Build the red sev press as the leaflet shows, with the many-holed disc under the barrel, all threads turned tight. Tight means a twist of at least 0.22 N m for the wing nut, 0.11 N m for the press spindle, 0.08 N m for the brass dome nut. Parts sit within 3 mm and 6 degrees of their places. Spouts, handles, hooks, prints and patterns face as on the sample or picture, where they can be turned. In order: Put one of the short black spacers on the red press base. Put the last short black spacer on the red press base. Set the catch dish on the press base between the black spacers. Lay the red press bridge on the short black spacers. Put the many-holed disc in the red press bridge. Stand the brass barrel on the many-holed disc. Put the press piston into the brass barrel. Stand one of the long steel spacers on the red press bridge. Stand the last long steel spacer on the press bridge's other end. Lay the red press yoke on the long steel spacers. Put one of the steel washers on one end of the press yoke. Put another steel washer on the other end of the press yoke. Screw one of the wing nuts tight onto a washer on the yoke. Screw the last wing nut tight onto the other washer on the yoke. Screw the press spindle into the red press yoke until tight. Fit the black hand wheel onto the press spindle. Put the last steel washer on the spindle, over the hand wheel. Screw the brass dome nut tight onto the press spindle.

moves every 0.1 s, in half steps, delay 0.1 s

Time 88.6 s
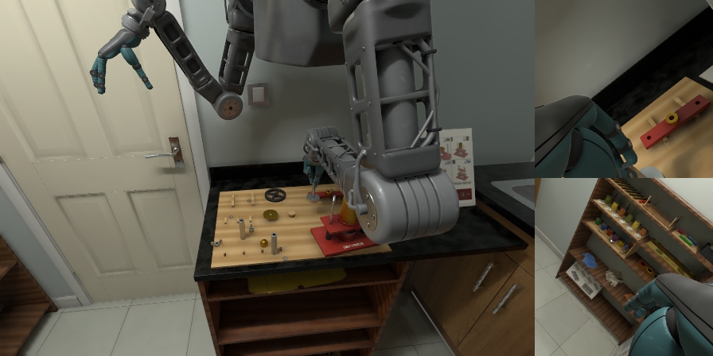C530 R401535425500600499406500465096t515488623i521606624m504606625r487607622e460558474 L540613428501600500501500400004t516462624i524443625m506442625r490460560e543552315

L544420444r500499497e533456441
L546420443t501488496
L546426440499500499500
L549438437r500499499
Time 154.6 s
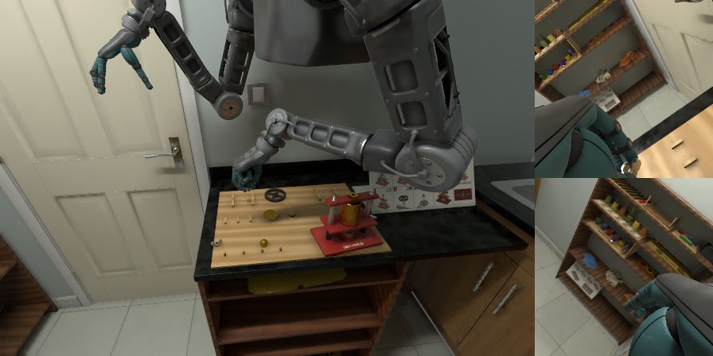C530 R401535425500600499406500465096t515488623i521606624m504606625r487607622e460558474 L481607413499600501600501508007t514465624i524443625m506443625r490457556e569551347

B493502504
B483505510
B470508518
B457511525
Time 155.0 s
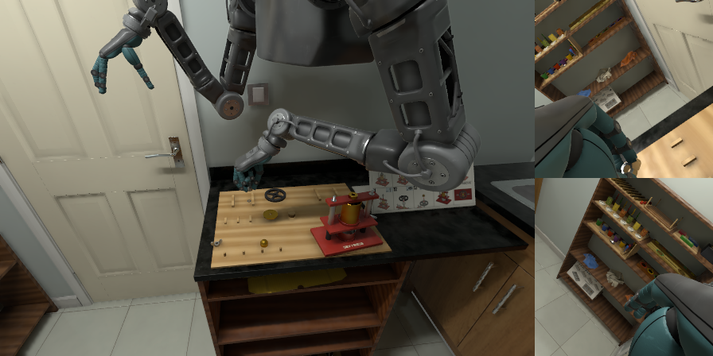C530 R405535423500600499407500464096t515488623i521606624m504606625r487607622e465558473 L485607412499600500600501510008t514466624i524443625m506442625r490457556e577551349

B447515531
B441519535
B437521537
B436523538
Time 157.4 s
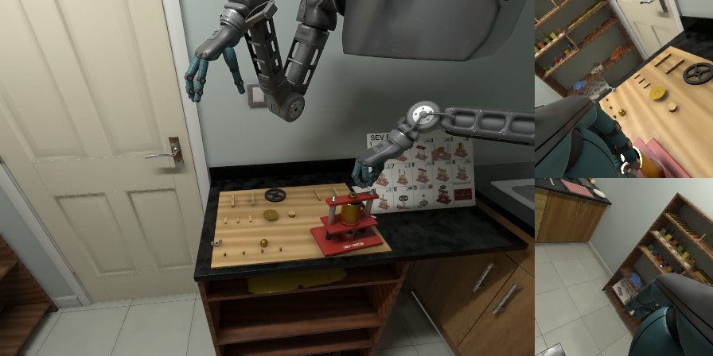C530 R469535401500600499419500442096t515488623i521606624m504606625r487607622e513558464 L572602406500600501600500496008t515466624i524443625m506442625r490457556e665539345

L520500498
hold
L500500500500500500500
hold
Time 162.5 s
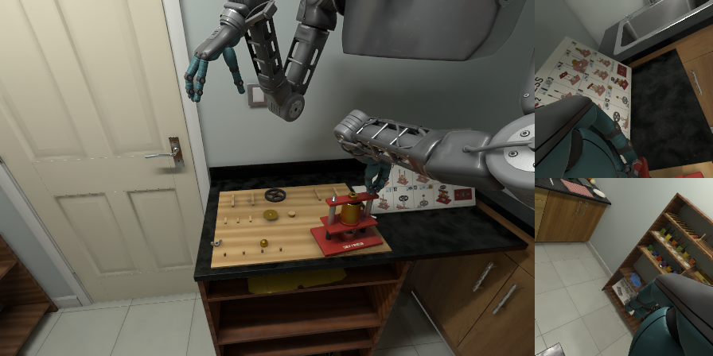C530 R469535401500600500419500442096t515488623i521606624m504606625r487607622e513558464 L574607403500600499404500473007t515466624i524444625m506443626r490457556e574538319

L501496501500624500500m499508496
L499496501499624499500i498509497e417488590
L499498501500626500500m499507497e462512583
L497498500500624500500e509540567
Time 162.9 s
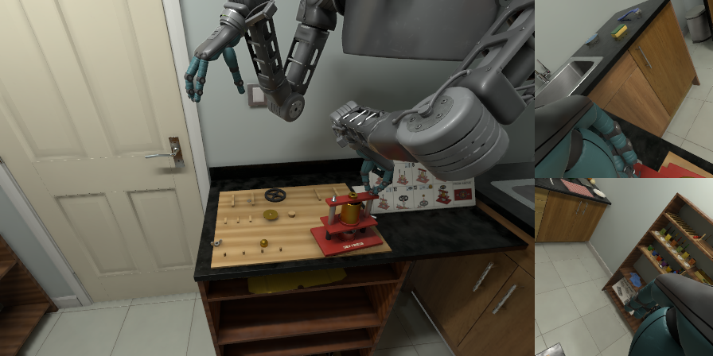C530 R469535401500600500419500442096t515488623i521606624m504606625r487607622e513558464 L574607403500600499418500557007t515465624i523443626m506443626r490457556e559537336

L499498499500624500500t500484494i498510496m500508496e510532553
L499498501499624501500
L499498501499620501500e445466547
L500498500500604500500t500482494i498510496e453464537
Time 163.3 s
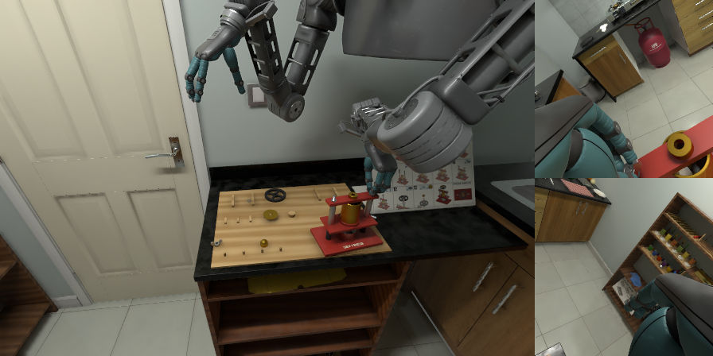C530 R469535401500600500419500442096t515488623i521606624m504606625r487607622e512558464 L574607403499600499491501600007t515465624i523443626m506443626r490457556e555538347

L500498500500578500500t501481493i498511495m500509495e471476521
L500498500500542500500m500510495
L500496500500516500500
Lt502479492i498511496
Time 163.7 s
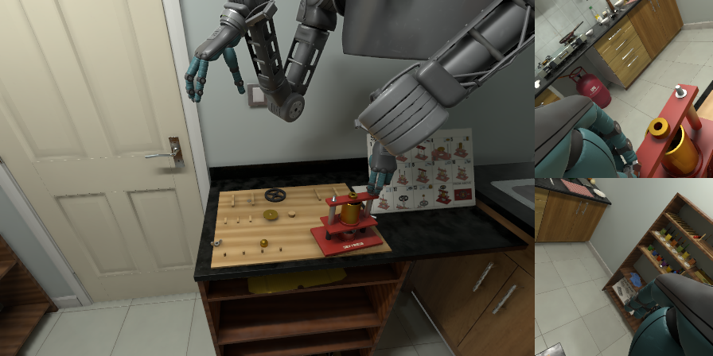C530 R469535401500600500419500442096t515488623i521606624m504606625r487607622e512558464 L574607403499600499527501596007t514466624i523444625m506443626r490457556e551535350

Lt502478492
Lm500511495
L500502500t502484494i498508497
hold
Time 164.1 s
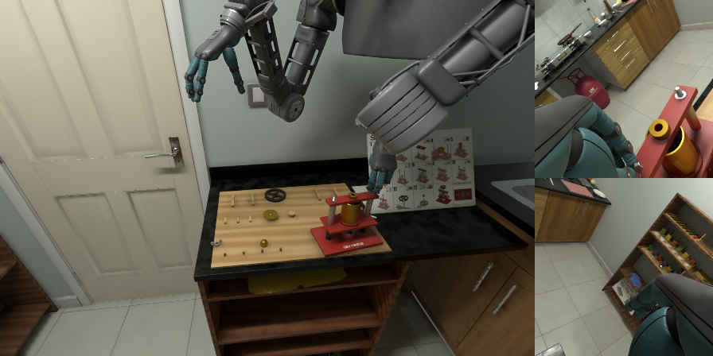C530 R469535401500600499419500442096t515488623i521606624m504606625r487607622e512558464 L573606403499600499528501596000t515460623i523448624m506443626r490457556e551534350

L500502500t501493497i499500499m499505496r500501503
L500498500500494500500t500506500i501491501m500495499r500503506
L500484500500472500500t500514502i501486502m500490500r500502506
L500472500500446500500t500516502i501485502m500489501r500501506
L499472501500414500500t500510501i500492500r500500505
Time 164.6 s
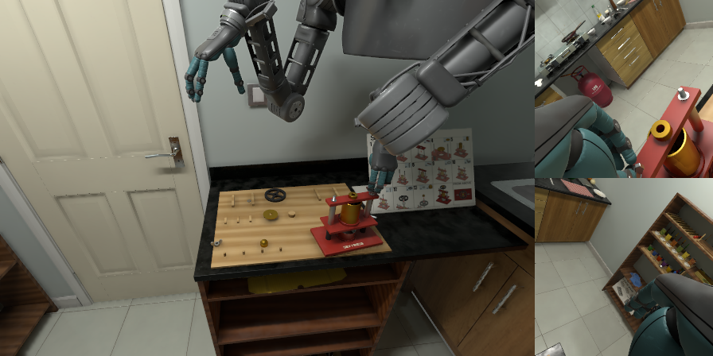C530 R469535401500600500419500442096t515488623i521606624m504606625r487607622e512558464 L574604403499600499516501599017t515468624i524437625m506436625r490460562e550534349

L500480500500390497500t500503500i500497500m500498500
L501488499500378497500
L501496499499376499500e556526439
L501502499499376501500e535500437
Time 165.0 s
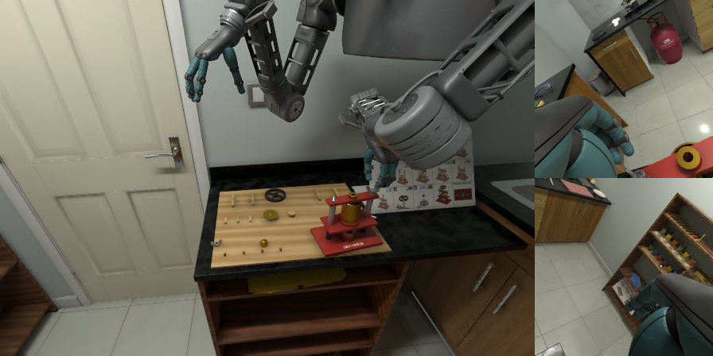C530 R469535401500600499419500442096t515488623i521606624m504606625r487607622e512558464 L574600403500600499443501582027t515474624i524432625m506432625r490460566e561540339

L500502500499378501500
L500500500500378500500
L503500500500376500500
L500500500500376500500
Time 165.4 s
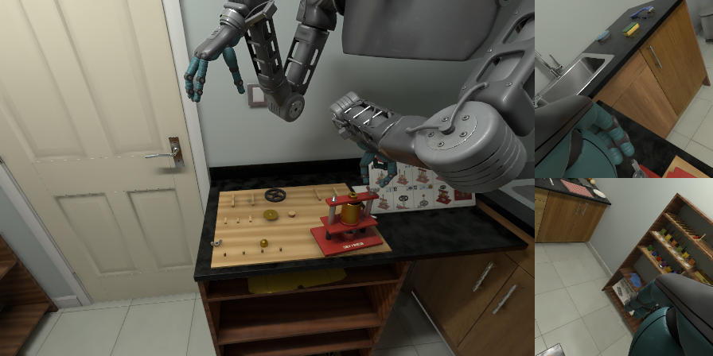C530 R469535401500600499419500442096t515488623i521606624m504606625r487607622e513558464 L574600404501600499400501509027t515474624i524432626m506432625r490460566e574542324

L500500500500376500500e628512433
L501500499500378500500
L501500499500378500500
L500500500499378501500
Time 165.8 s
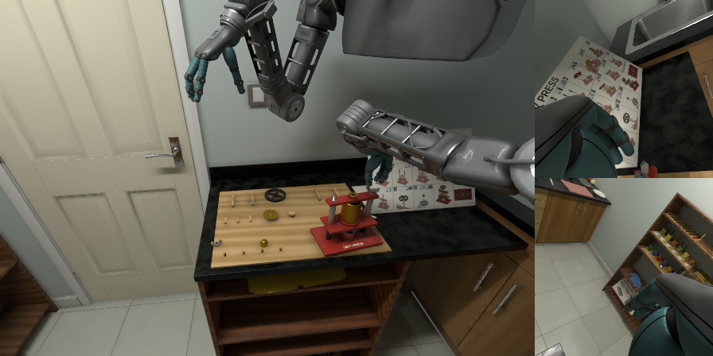C530 R469535401500600499419500442096t515488623i521606624m504606625r487607622e513558464 L575600404502600499429500430027t515474624i524432626m506432625r490460566e600543312

L501500501499376501500
L501500501500376503500
L501500501500378503500
L501500501500384503500
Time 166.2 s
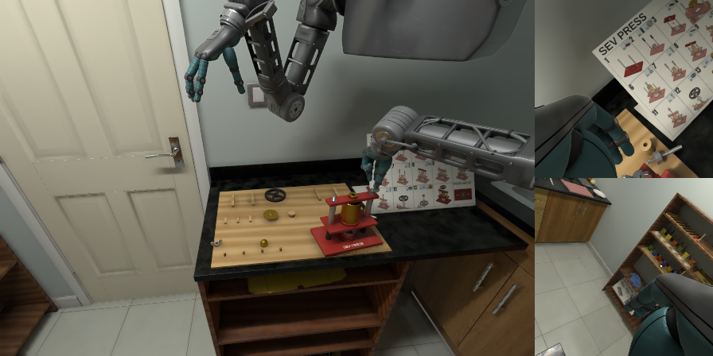C530 R469535401500600499419500442096t515488623i521606624m504606625r487607622e513558464 L574600404502600500508499400027t515474624i524432626m506432625r490460566e629539310

L501500504500390503500
L501498504500394503500
L501498504499396501500
L500498503499394501500
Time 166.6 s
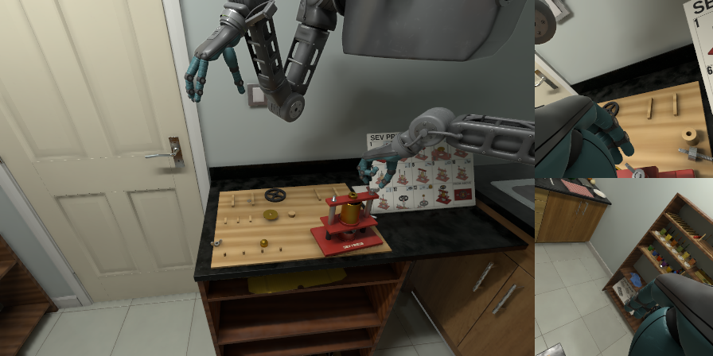C530 R469535401500600499419500442096t515488623i521606624m504606625r487607622e513558464 L575600405502600501575500434027t515474624i524432626m506432625r490460566e654537323

L497500503497388503500
L498500504497382503500
L498498504497376500500e552498666
L497498503497374500500
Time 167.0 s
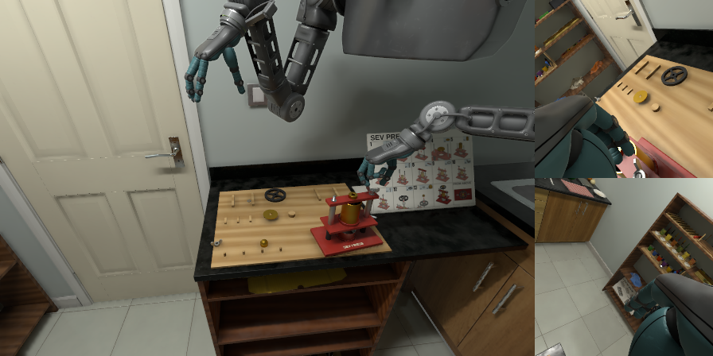C530 R469535401500600499419500442096t515488623i521606624m504606625r487607622e513558464 L575600406501600502600499505027t515474624i524432626m506432625r490460566e670536352

L496498501496374501500
L498502504497384500500e484496659
L500512503497406500500
L497522500497434500500t500495500i500505500m500505500
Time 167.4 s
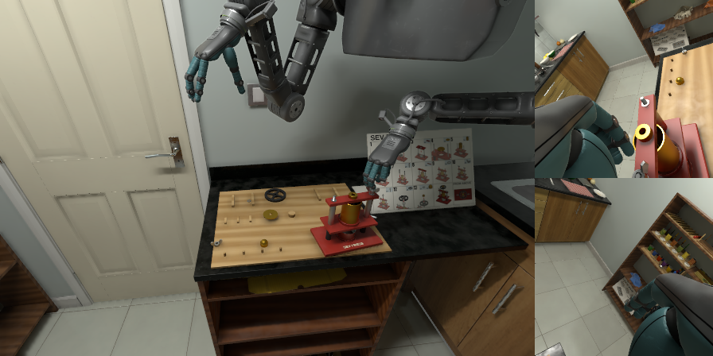C530 R469535401500600500419500442096t515488623i521606624m504606625r487607622e513558464 L574600406499600502564499577027t515474624i524432626m506432625r490460566e668535382

L500528503
L499524501t500495500i500506500m500505500
L500514500500506500500t500496500i500506500m500505500
L499504501500526500500t500497500i500506500m500505500
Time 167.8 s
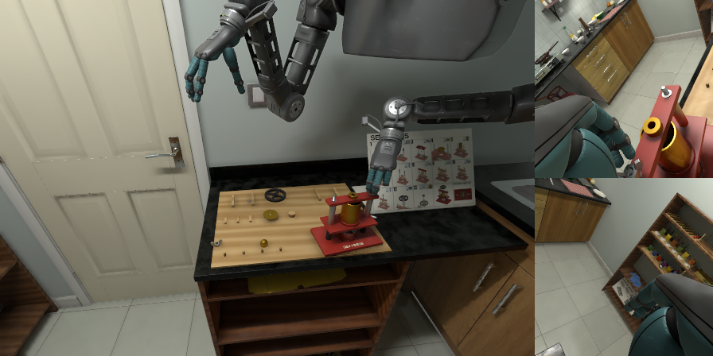C530 R469535401500600500419500442096t515488623i521606624m504606625r487607622e513558464 L573605406499600501547500588016t515469624i524438626m506438625r490460566e666536387

L499500501500564500500t500496500i500505500m500505500
L499500499500596500500t500496500m500501499
L501500499501616501500t500494498i499504498m500503498e514506342
L500500500501622501500t501485495i498508497m500506497r500500497
